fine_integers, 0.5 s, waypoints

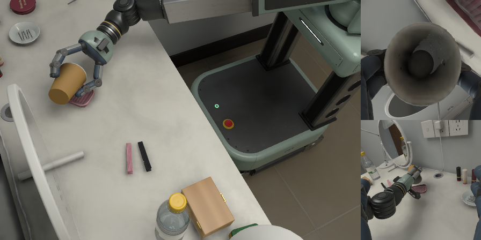R 604 -261 995, 69 72 -8, 70 -69 -19, 126, tips 0 -75 146, 12 74 147, -12 74 147. L 786 31 836, 84 50 -19, -50 58 -64, 55, tips 0 38 146, 12 -34 147, -12 -33 147. Camera 844 599 1566, -30 -42 -85, -89 45 9
60416,-26119,99491,-18357,-5813,-15588,12610,0,-7487,14559,1152,7361,14675,-1152,7361,14675,78595,3077,83624,-10379,14313,-1294,5463,0,3812,14597,1151,-3402,14672,-1151,-3320,14682

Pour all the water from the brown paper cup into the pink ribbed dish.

60423,-26105,99490,-18360,-5818,-15589,12610,0,-7487,14559,1151,7360,14675,-1152,7360,14675,78540,2890,84019,-10088,14183,-1321,5167,0,3656,14585,1151,-3285,14664,-1152,-3197,14671
